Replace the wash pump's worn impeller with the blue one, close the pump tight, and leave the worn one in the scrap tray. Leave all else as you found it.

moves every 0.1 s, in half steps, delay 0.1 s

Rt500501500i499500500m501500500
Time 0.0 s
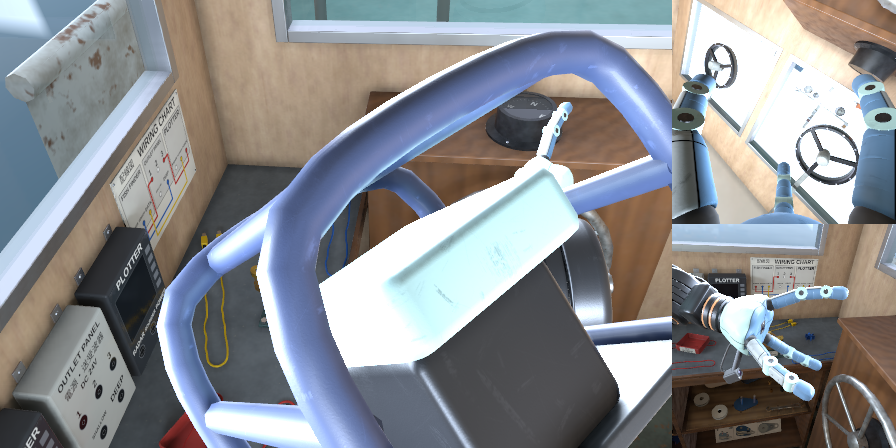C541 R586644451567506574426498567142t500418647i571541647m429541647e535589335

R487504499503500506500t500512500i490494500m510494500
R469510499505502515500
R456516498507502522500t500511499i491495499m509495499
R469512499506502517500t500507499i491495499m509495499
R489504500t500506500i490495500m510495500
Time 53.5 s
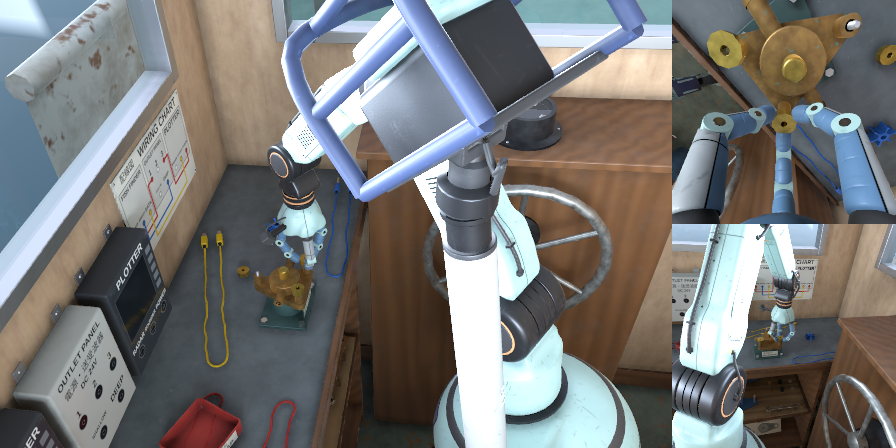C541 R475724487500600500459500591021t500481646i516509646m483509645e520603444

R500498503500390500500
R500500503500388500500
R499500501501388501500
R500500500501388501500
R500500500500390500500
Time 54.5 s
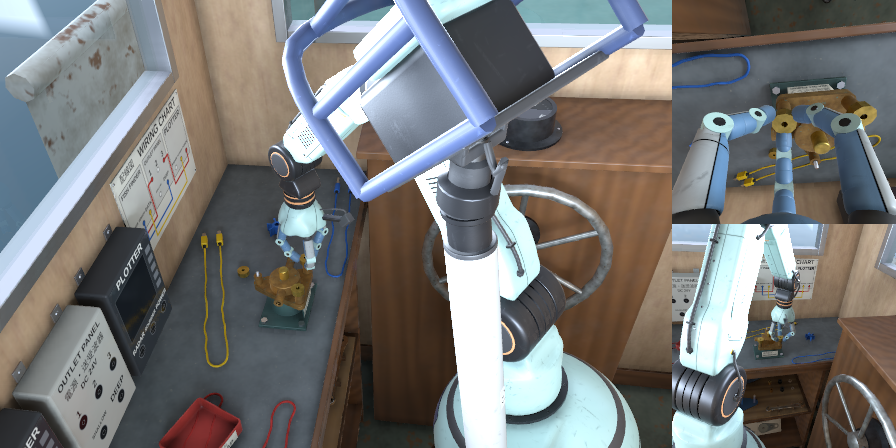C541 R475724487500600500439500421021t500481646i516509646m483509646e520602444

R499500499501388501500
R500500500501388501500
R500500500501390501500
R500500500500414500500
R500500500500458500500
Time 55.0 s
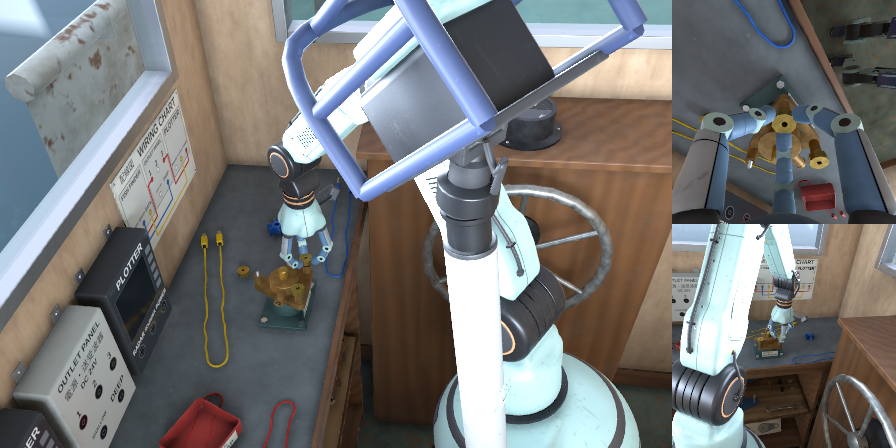C541 R475724487500600500538500408021t500481646i516509646m483509646e520602444

hold
hold
Rt500505498i494496497m505497497
R500500500500510500500t500502499i498499499m502499499
R500500500500546500500t500499500i501501500m499501500
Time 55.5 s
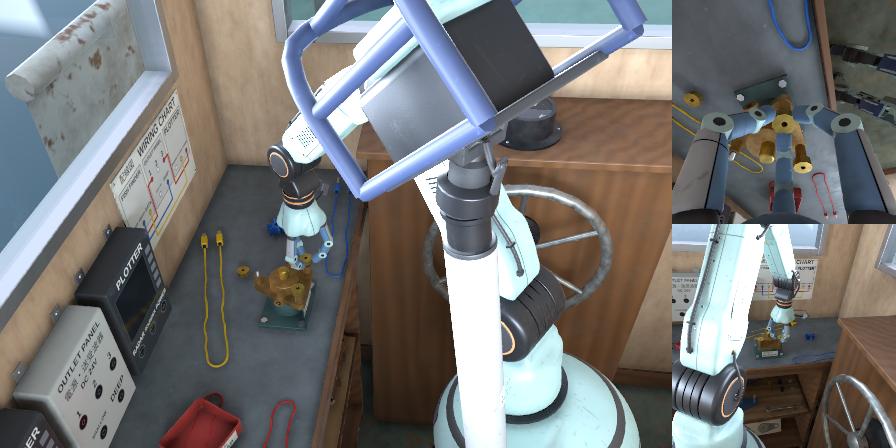C541 R475724487500600500554500416022t500481646i516509646m483509646e520602444

R499500499500582500500t500497500i503502500m497501500
R500500500499600499500t500495500i504503500m496502500
R500500500499604499500m497501500
R500500500499604499500
R500500500500604500500t500498501i502501501m498501501
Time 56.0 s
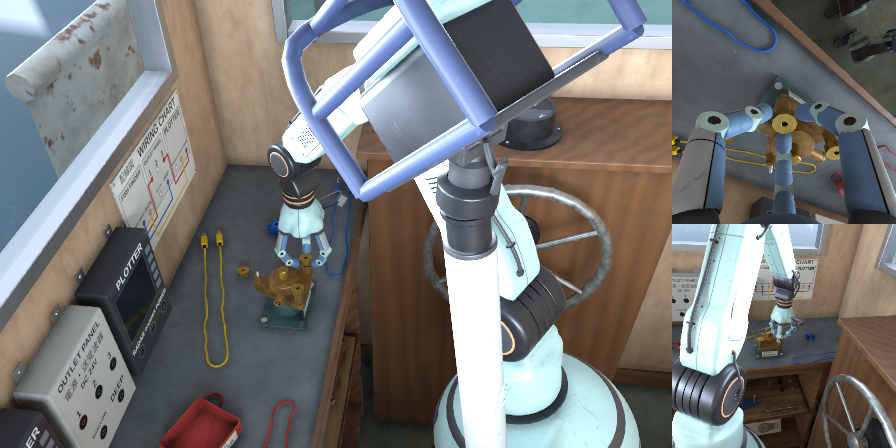C541 R475724487500600500486500401031t500477646i520511646m480511646e520602444

R500500500500604500500
R500500500499602499500t500498501i502501501m498501501
R500500500499602499500t500499500
R500500500499604499500t500501500i499499500m501500500
R500500500499602499500t500505498i494497498m505497498
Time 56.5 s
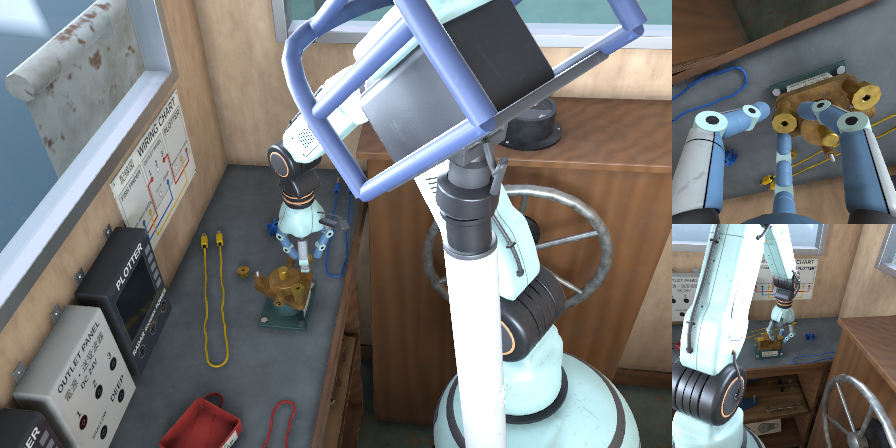C541 R475724487500600500410500456035t500474647i522513647m478512647e520602444

R500500500500604497500t500501500i499500500m501500500
R500500500501604499500t500503499i496498498m504498499
R500500500500596500500t500503501i497498501m502499501
R500500500500558500500m503498501
R500500500500520500500t500503501i500500501m503498501
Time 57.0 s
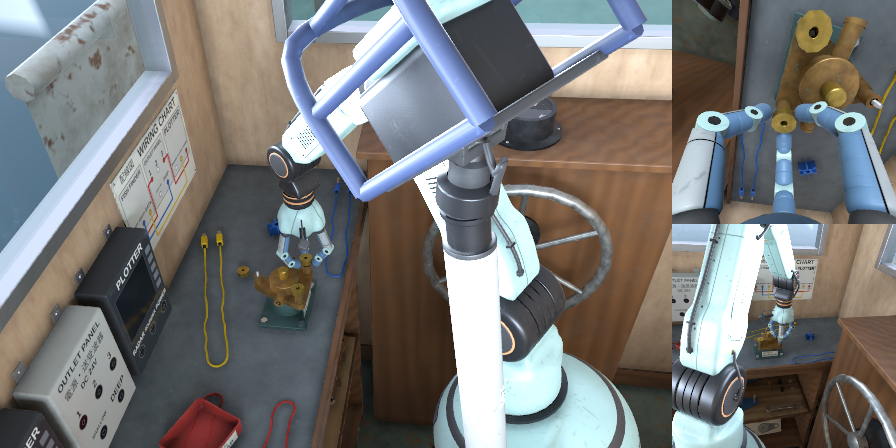C541 R475724487500600500412500547027t500478646i518511646m481511646e520602444

Rt500502500i499500500m502499500
R500500500500490500500t500503499i495497498m504498498
R500500500500454500500t500503498i494497497
R500500500500418500500t500503498i494496497m504498497
R500500500500400500500t500504498i494496497m506498497
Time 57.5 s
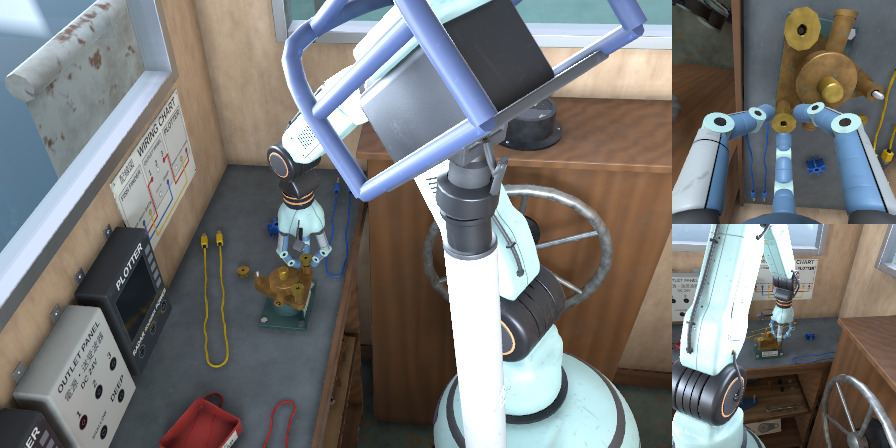C541 R475724487500600500409500542023t500480647i517510647m483509646e520602444

R500500500501398501500t500505498i493495497m507497497
R501498501500398503500t500506498i492494496m508497497
R501498501500398500500t500507497i491494495m509496496
R499500501500396500500i490493495m510495495
R499498501501396501500
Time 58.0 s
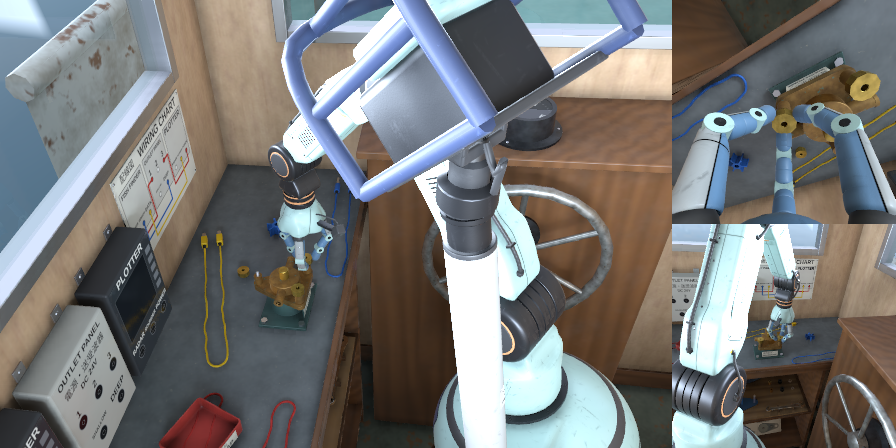C541 R475724487500600500413500451022t500482646i516510646m484509646e520602444

R500498500501396501500
R500498500501396501500
R499498501500396500500
R500500500500394500500
R500500500501396501500
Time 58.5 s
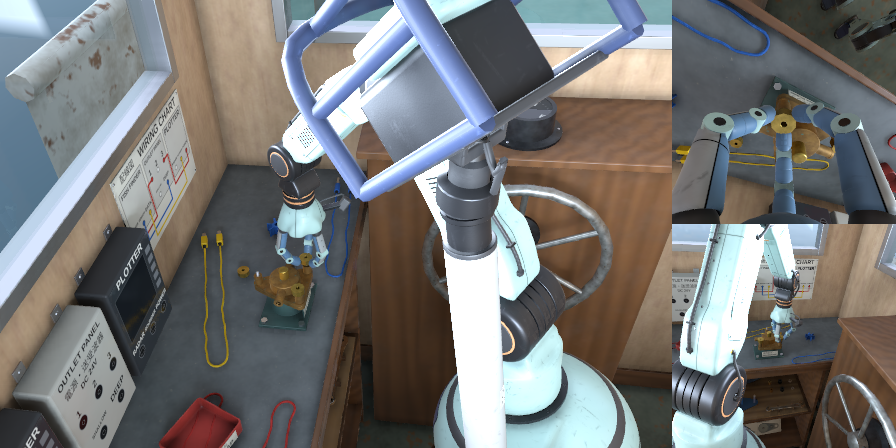C541 R475724487500600500491500400021t500481646i516509646m484509646e520602444

R500500500501404501500
R500496500500440500500
R500492500500476500500
hold
R500498500
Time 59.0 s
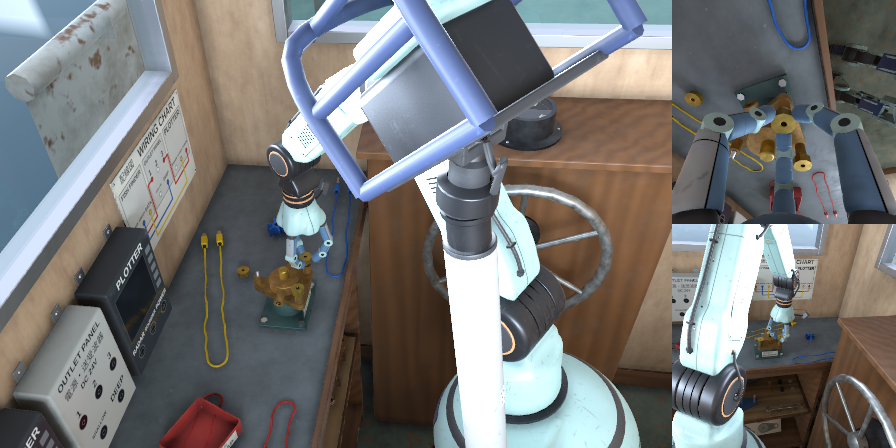C541 R475723487500600500555500416021t500481646i516509646m484509646e521602443

hold
hold
R500486500500520500500
R499470501500540500500
R499462510500558500500
R499466521499572499500
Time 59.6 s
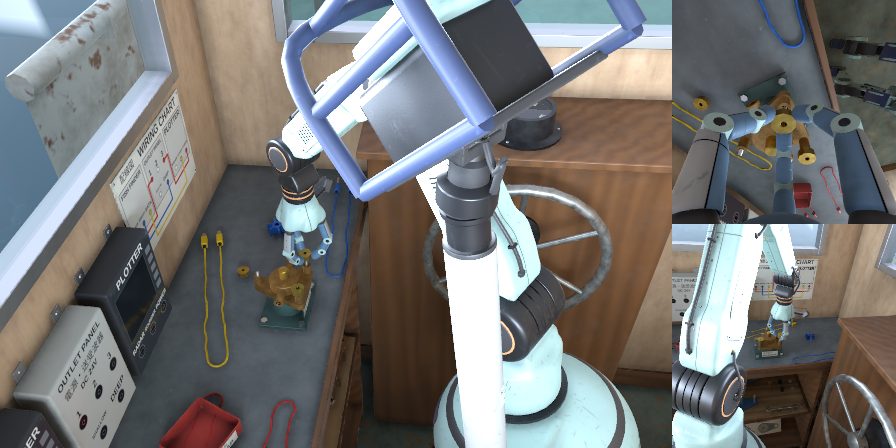C541 R474720487500600501542500409021t500481646i516509646m484509646e522601442

R498480544499584499500
R496492567500596500500
R495500577500600500500
R495504577499602499500
R496512570500602500500
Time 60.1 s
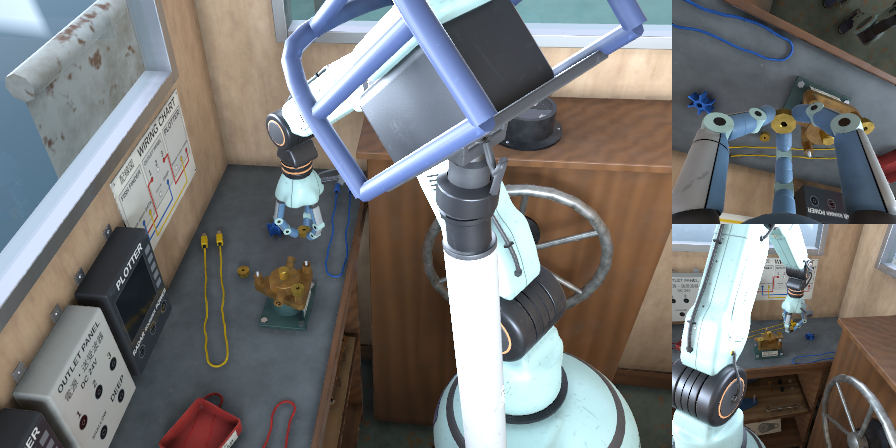C541 R474715501500600500463500407021t500481646i516509646m484509646e521604447

R497520560500604500500
R498532547500604500500
R497542536501602499500
R500554524501600499500t500507497m509496496
R501566514500602500500
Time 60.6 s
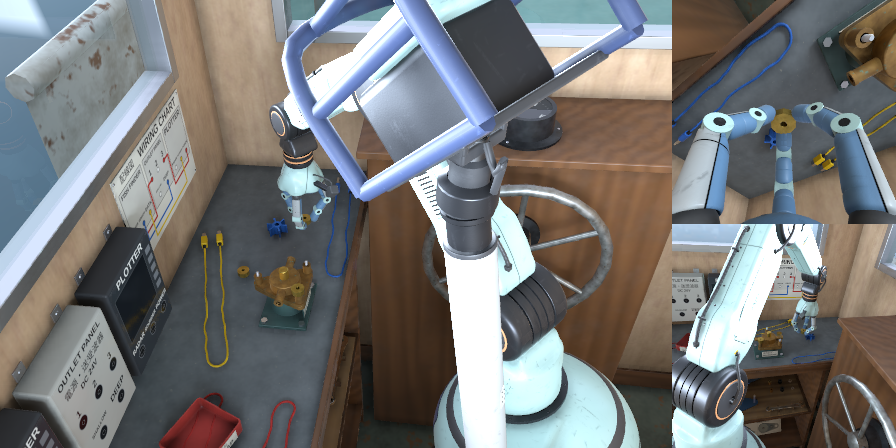C541 R473722515500600500403500478021t500481646i516509646m484509646e516612458

R502574504500604500500
R500574500500598500500
R500564497500582500500
R500548500500564500500
R500534500500548500500
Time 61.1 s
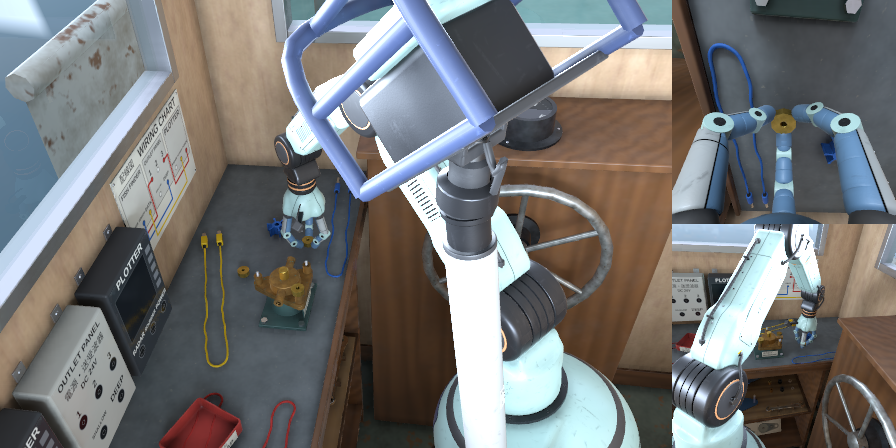C541 R473740517500600500422500562021t500481646i516509646m484509646e511621465

R500528500500536500500t500505498i492496496m506496497
R500514500500520500500t500502499i497499499m502499499
Rt500499500i501500500m499501500
Rt500497500i503501500m498502500
Rt500495500i505502500m496503500
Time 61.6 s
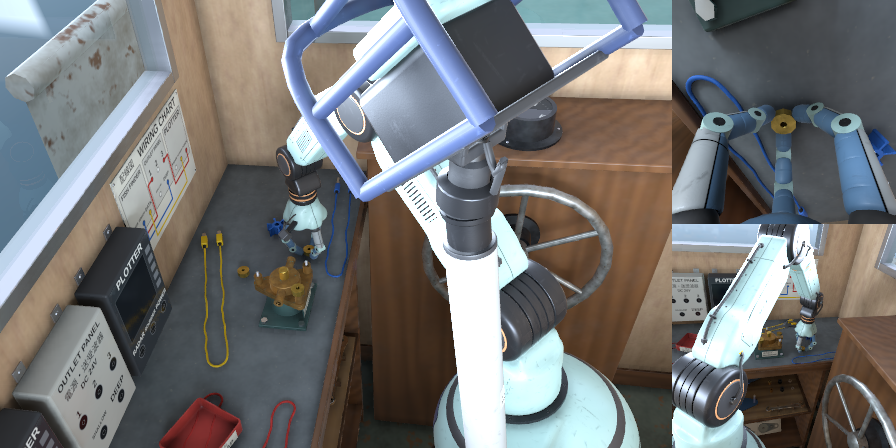C541 R473746517500600500442500581023t500480646i517510646m483509646e510624467

Rt500491500i508505500m493504500
Rt500494500i506504500
hold
R500498500500502500500m498501501
R500484500500512500500t500499501
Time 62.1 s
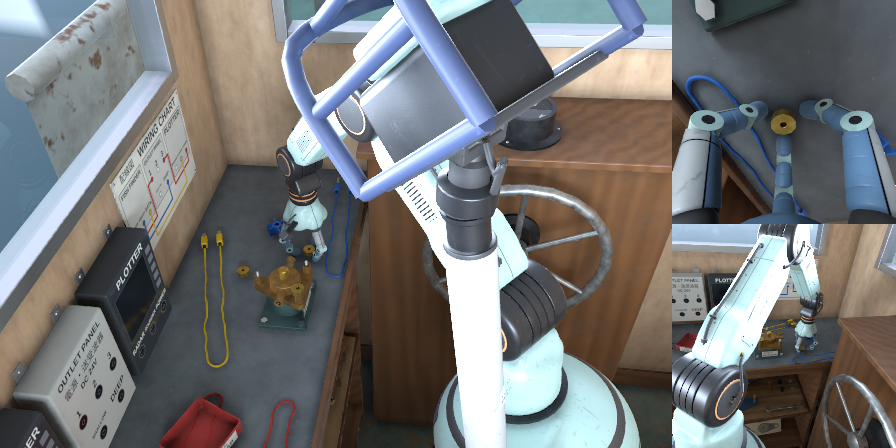C541 R473746517500600500442500581040t500472646i524514646m476514646e510624467

R500464500500526500500
R500442500500544500500t500503499i495498498m505497498
R500426500500560500500t500502500i498499500m502499500
R500410494499574499500t500505499i495497499m506497498
R499402486499588499500t500509497i490494497m510494496
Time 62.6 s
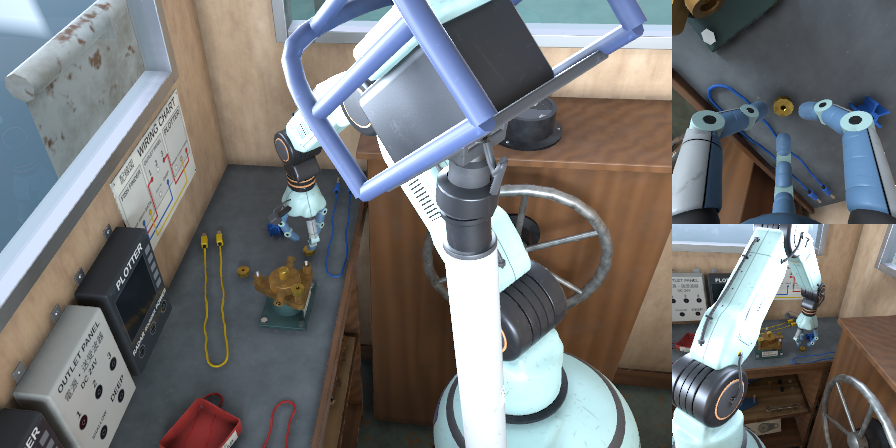C541 R473735517500600500470500595036t500473646i522513645m478513646e513618463

R497414462499598499500t500499501i501501501m499501501
R497438435499600499500t500497501
R496464412499598499500
R496484398499594499500
R498494392499590499500
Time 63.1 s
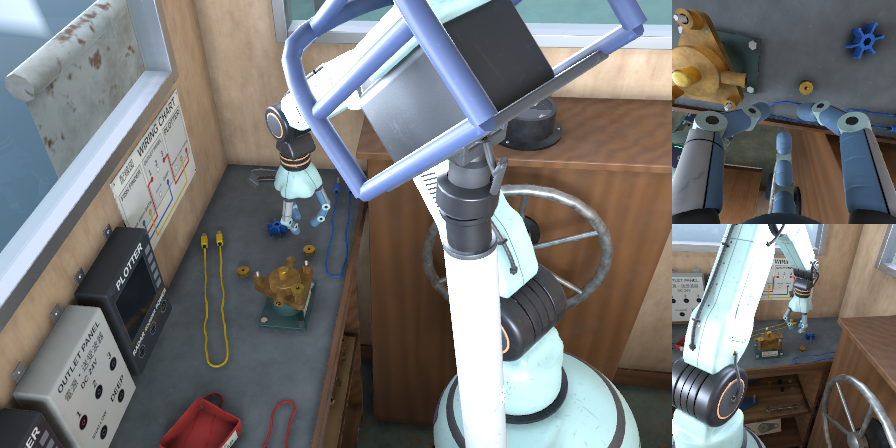C541 R473715504500600501555500584035t500474646i522513646m478513647e520605449

R498498392499590499500
R497500391499588499500
R497502394497586500500
R498508414497578500500
R499518439499566499500
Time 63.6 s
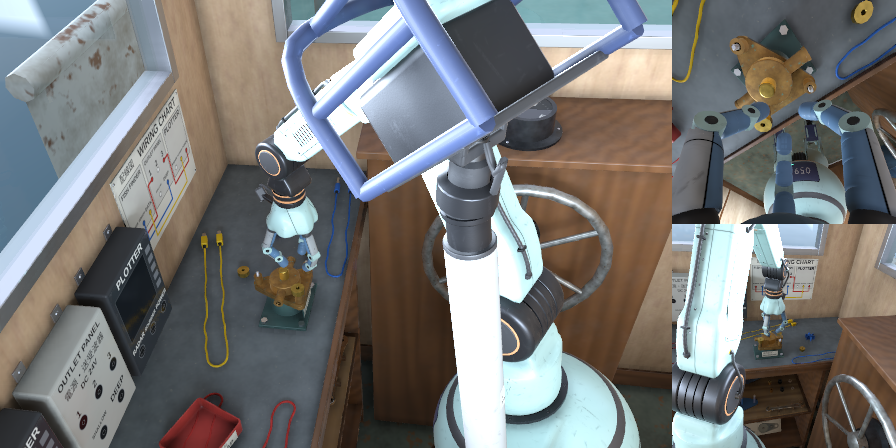C541 R472715475500600501599500517036t500474646i523513646m478513647e525597435

R499530469499548499500
R498536490499536499500
R500534500499528499500
R501528501500524500500t500505500i496497500m505497500
R501516501
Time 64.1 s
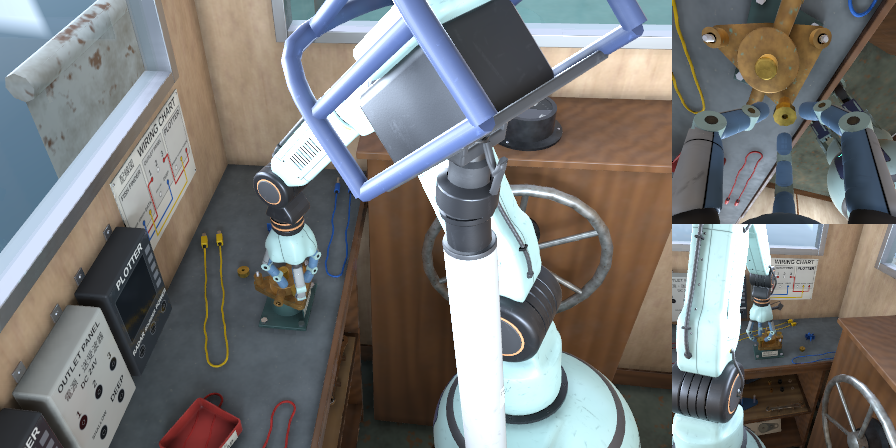C541 R471722467501600500596499474036t500474646i523513646m478513647e523598434

Rt500505500i496497500
R500500500t500505500i496498500m505497500
Rt500505500i496498500
Rt500500499i499499499m502499499
Rt500504498i494497497m506496497
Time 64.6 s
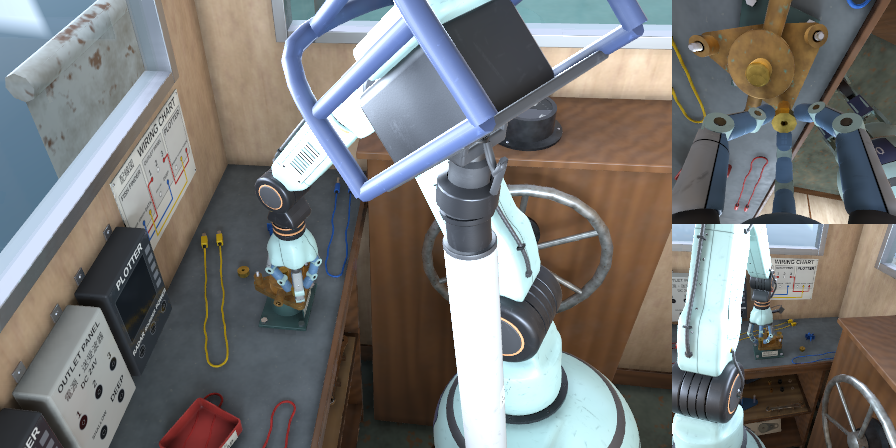C541 R471724467500600500595500468023t500481647i518510647m483510647e521599435

Rt500508496i489494494m511493493
Rt500511495i486492493m514492492
Rt500511495i486492493m514492492
hold
Ri486493493
Rt500511495
Ri485493492m515491492
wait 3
R499498499
hold
hold
R499498499499454501500
R499498499499408501500
R500498497501390501500
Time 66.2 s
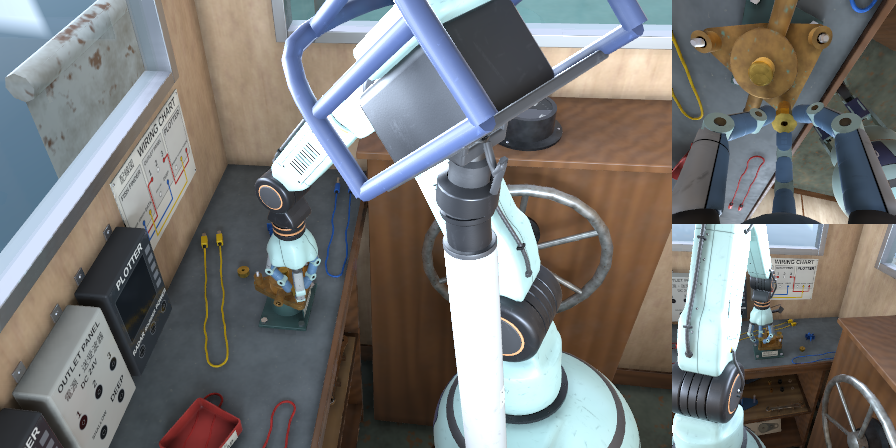C541 R471725467500600500598500481021t500482646i516509646m485509646e521599435

R500498497501388501500
R501498499500386500500
R500498500499388501500
R499498499499388501500
R499498499501388501500
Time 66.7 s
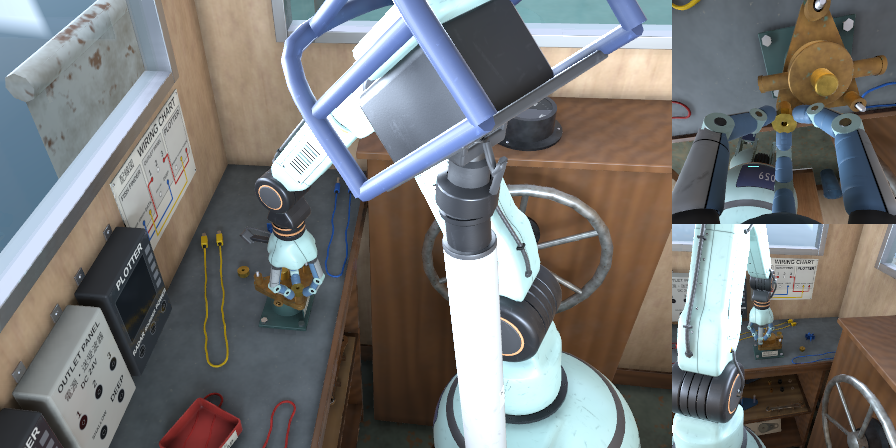C541 R471725467500600500567500574021t500482646i516510646m484509646e521599435

R500498500501388501500i486491492
R500498500499390501500
R500498500499388501500
R499498499500386500500
R499498499501388501500
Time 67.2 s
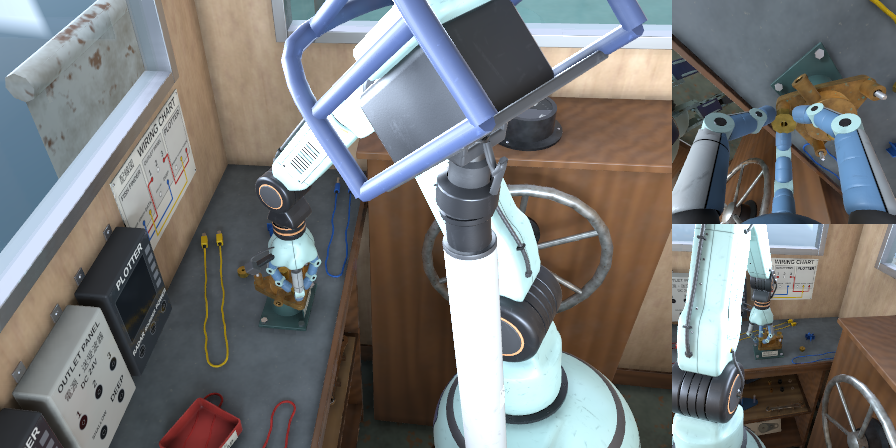C541 R471724467500600500469500595020t500482646i516509646m484509646e521599435

R500498500500390503500
R500498500499390501500i488491493m516492491
R500498500500390500500
R500498500501386501500
R499498499501386501500
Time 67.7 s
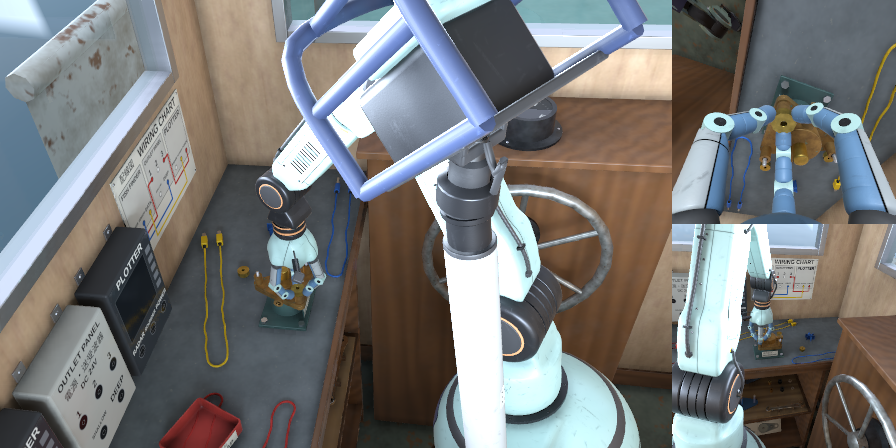C541 R471724467500600500402500522020t500482646i516509646m484508646e521599435

R499498499500390500500
R500498500500390500500
R500498500500388500500
R500498500499390501500
R500498500499388501500
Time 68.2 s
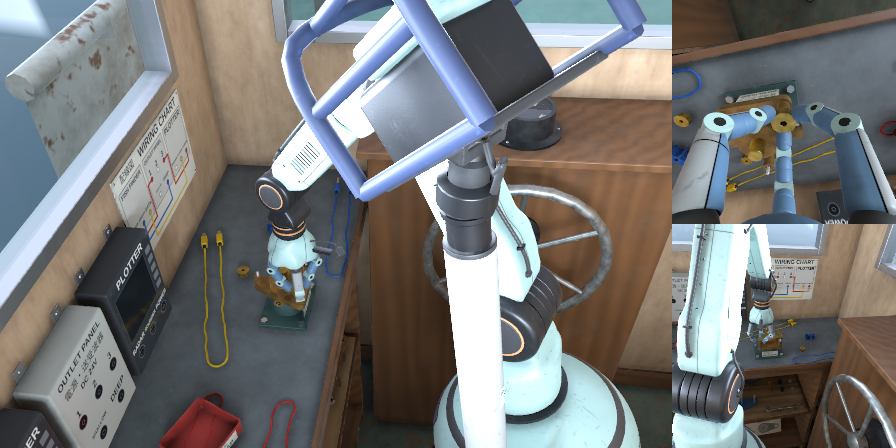C541 R471724467500600500432500427020t500481646i516508646m485508646e521599435

R500498500501390501500
R499498499501390501500
R499498499501388501500
R500498500500388500500i486493493
R500498500500396500500
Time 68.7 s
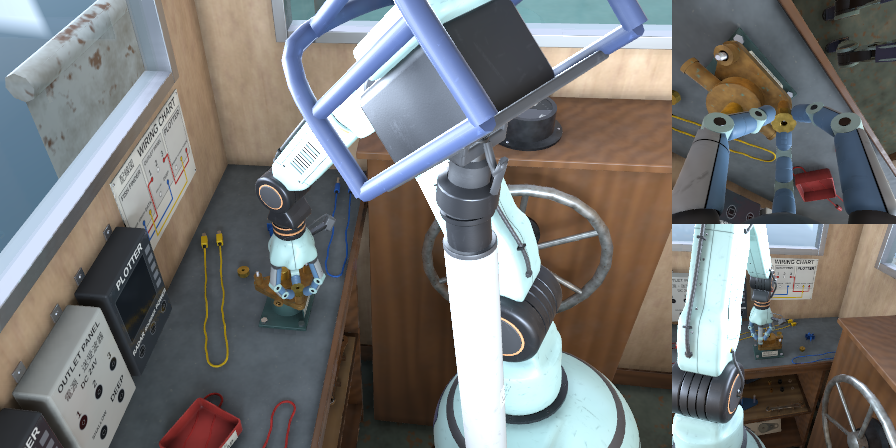C541 R471724467500600500529500404020t500481646i517508646m485509646e522599435

R500498500499434501500
hold
hold
hold
Rt500506498i493496497m508496497
R499498499500508500500t500501500i499500500m501500500
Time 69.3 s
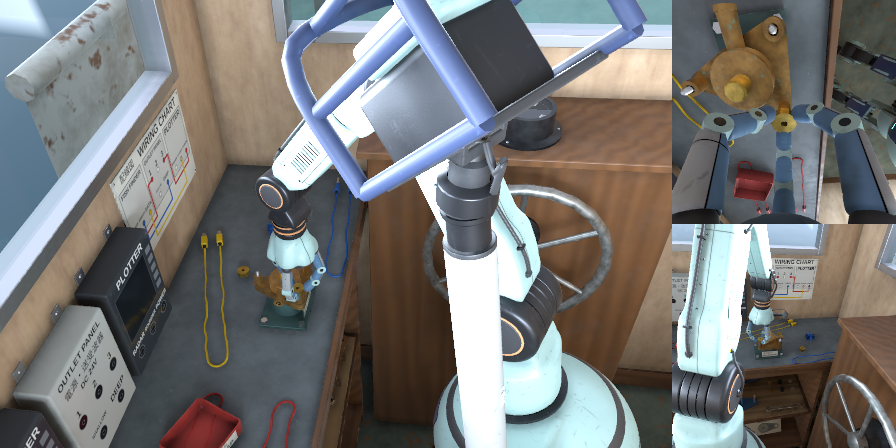C541 R471724467500600500571500430021t500481646i516509646m485509646e522599435

R499498499500548500500t500498500i502501500m498501500
R500498500501588499500t500496500i503502500m496502500
R500500500500606497500t500496499i502502499
R500500500499610499500t500497500
R500500500500612500500i502501500m497501500
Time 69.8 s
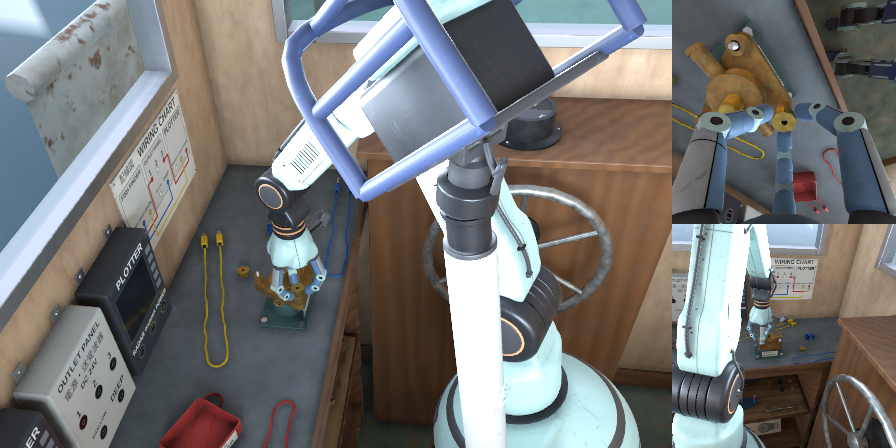C541 R471724467500600500525500403028t500478646i520510646m481511646e522599435

R501500499500612500500t500499501i502502501
R501500499499610499500t500498501m498501500
R500500500499610499500
R499500501501610499500t500499500
R500500500501612499500
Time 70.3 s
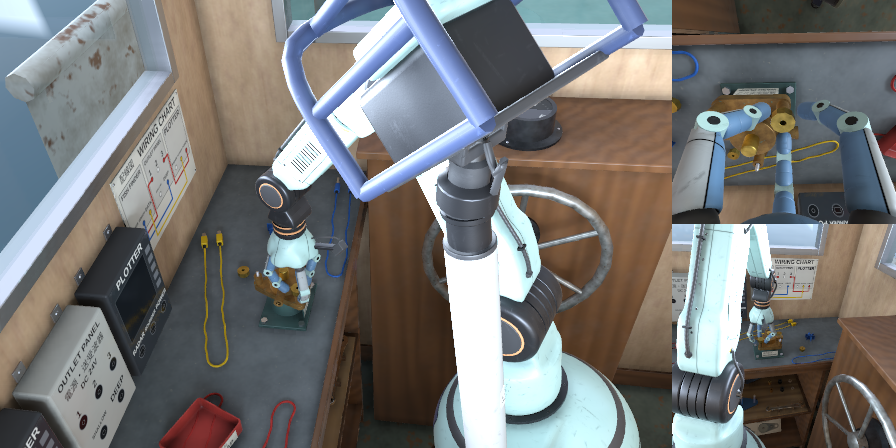C541 R471724466500600500429500430034t500475647i522512647m479512647e522599435

R500500500499610499500
R500500500499610499500
R500500500500612500500
R500500500500612500500
R500500500500610500500
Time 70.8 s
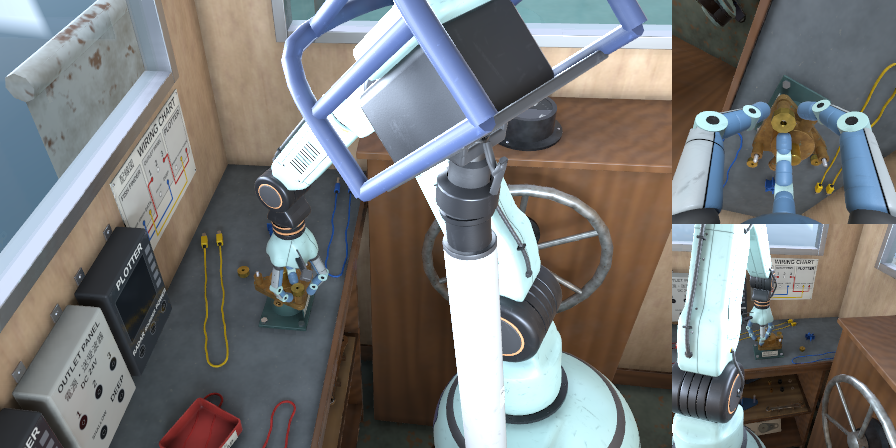C541 R471724467500600500404500527034t500475647i522512647m478512647e522599435

R500500500499610499500
R500500500499610499500
R500500500500610500500
R500500500501612499500
R500500500499612499500
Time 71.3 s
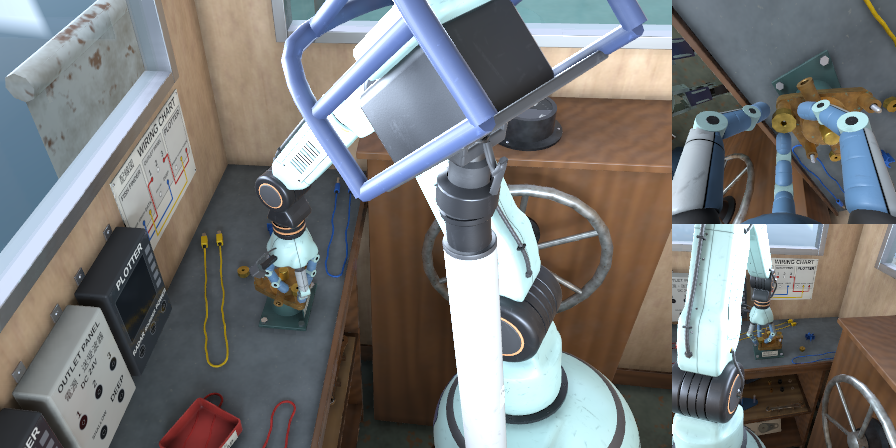C541 R471724467500600500473500596034t500475647i522512647m478512647e522599435

R500500500500610500500
R500500500501610499500
R500500500500610500500
R500500500500610500500t500501500i498499500m501499500
R500500500499610499500t500505499i494497498m506497498
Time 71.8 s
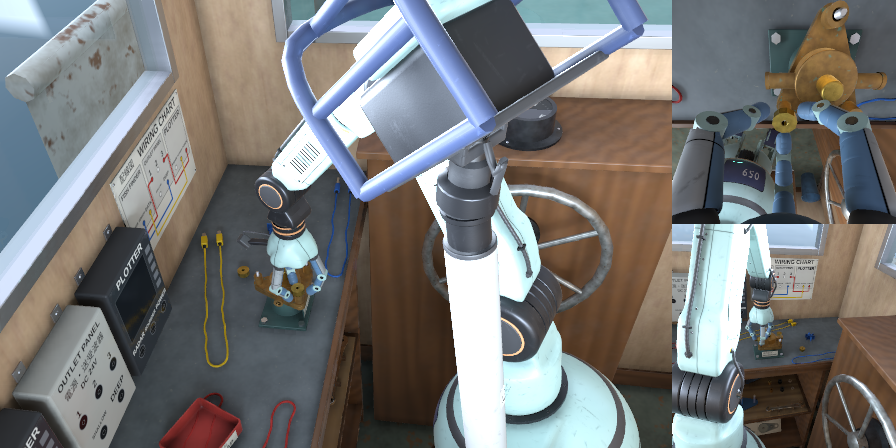C541 R471724467500600500570500572034t500475647i522512647m478512647e522599435

R500500500499612499500t500501500i499500500m501500500
R500500500501610499500
R500500500501602499500t500504501i497498501m503499501
R500500500500564500500
R500500500t500505500m504497500
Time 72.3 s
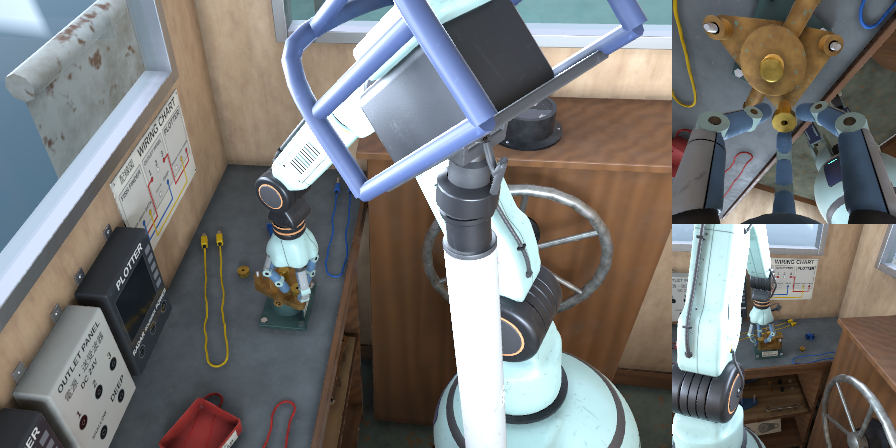C541 R471724467500600500598500479030t500477647i520512647m481512647e522599435

Rt500502499i498499499m502499499
R500500500500490500500t500504498i494497497m505496497
R500500500500450500500t500507496i490494494m509494495
R500500500500410500500t500508496i489494494m510494495
R499500499500392500500i490493495
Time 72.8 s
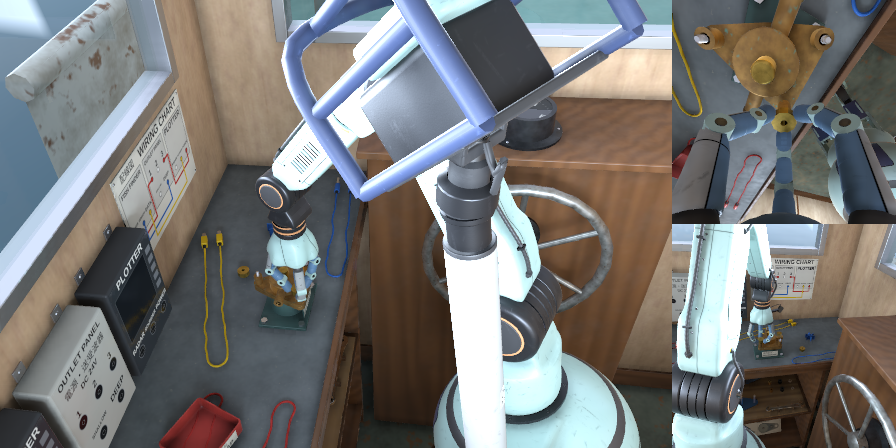C541 R471724467500600500599500484022t500481646i516510646m483509646e522599435

R499498499499390501500i491493495
R500498500499390501500
R500498500501388501500i491492495m510495495
R499498499501390501500
R499498499499388501500
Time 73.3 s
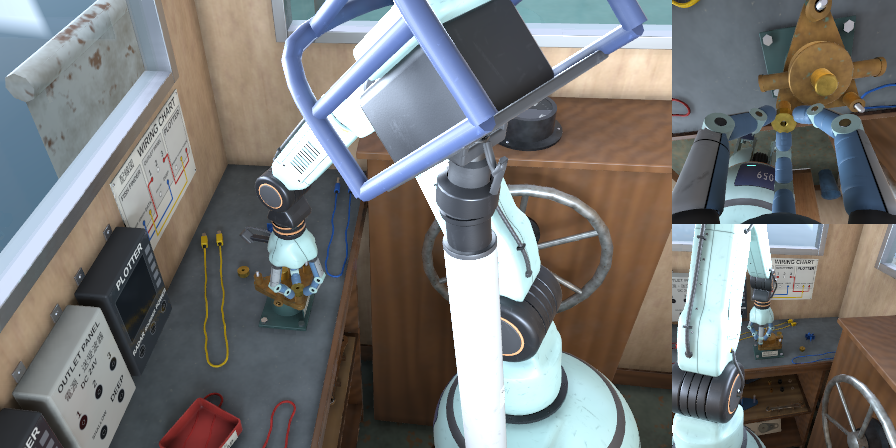C541 R471724467500600500565500576021t500482646i516510646m484509646e522599435

R500498500499390501500
R500498500501390501500
R499498499501390501500
R499498499500390500500
R500498500499390501500
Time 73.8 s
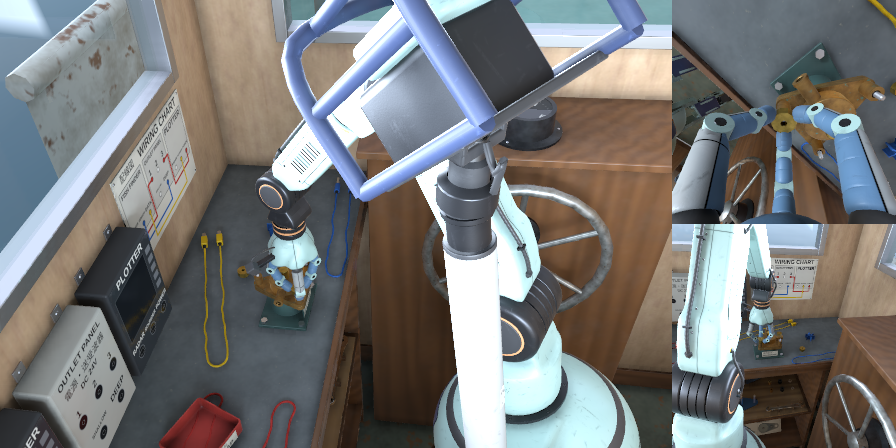C541 R471724467500600501467499595021t500482646i516510646m484509646e522599435

R500498500499390501500
R500498500500388500500
R499498499500390500500
R500498497501388501500i492492495m510496495
R501498499501388501500
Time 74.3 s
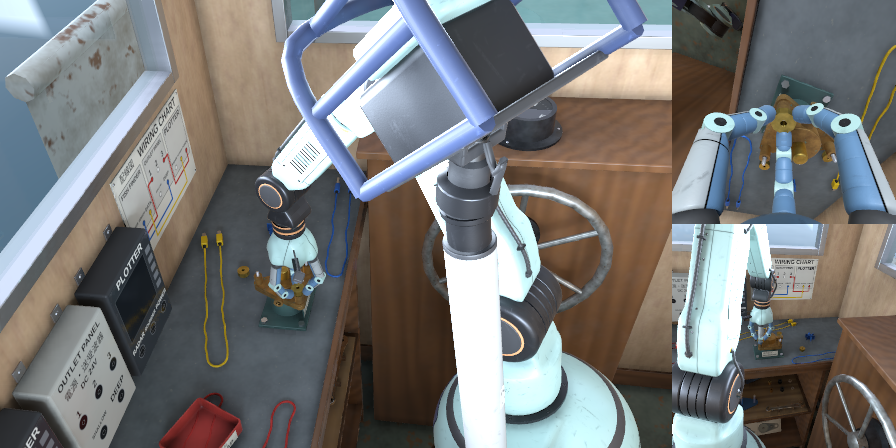C541 R471724467500600500402500521021t500481646i516510646m484509646e522599435

R500498500500388500500
R500498500500388500500
R500498500499388501500
R501498499499390501500
R500498500501388501500
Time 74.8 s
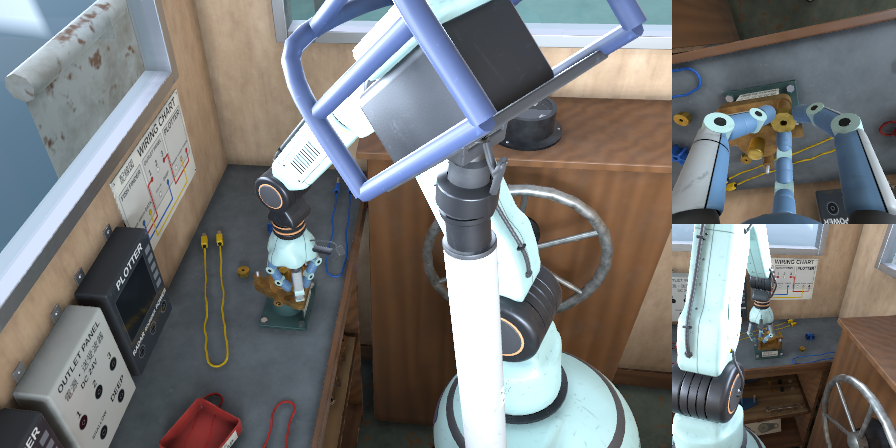C541 R471724467500600500433500426021t500481646i516509646m484509646e522599435

R500498500501388501500
R500498500500390500500
R500498500500390500500
R500498500501390501500
R500498500500398503500
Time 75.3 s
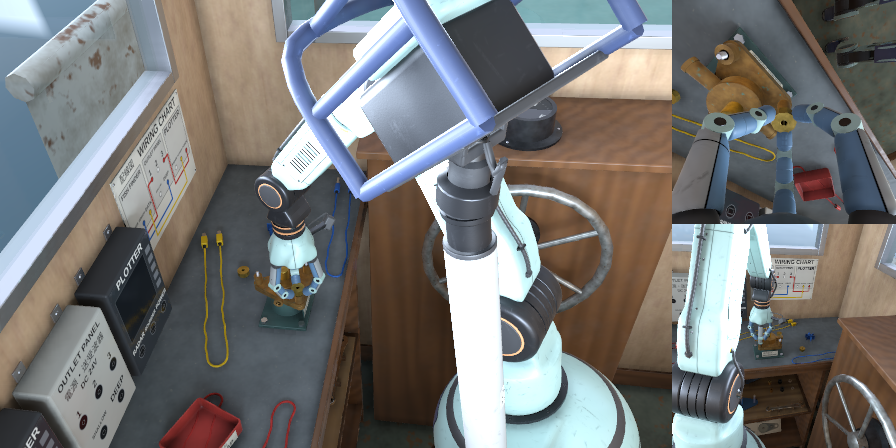C541 R471724467500600500530500404021t500481646i517509646m485510646e522599435

R500498500499436501500
R500498500500476500500
hold
hold
R500498500500502500500t500504499i495496498m504498498
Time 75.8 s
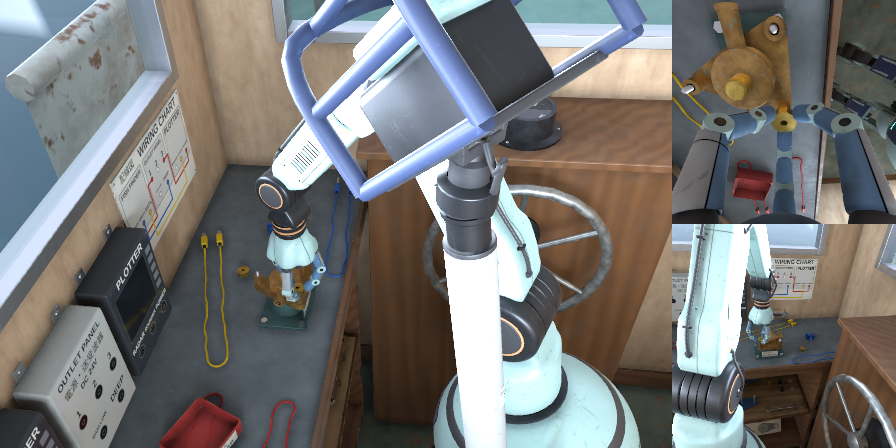C541 R471724467500600500572500430021t500481646i517509646m485510646e522599435

R500498500500510500500t500501500i499500500m500500501
R500498500500548500500t500498500i502501500m498501500
R500500500500588500500t500496500i504502500m497502500
R500500500499606499500t500496499m496501499
R500500500499610499500i503502500m497501500
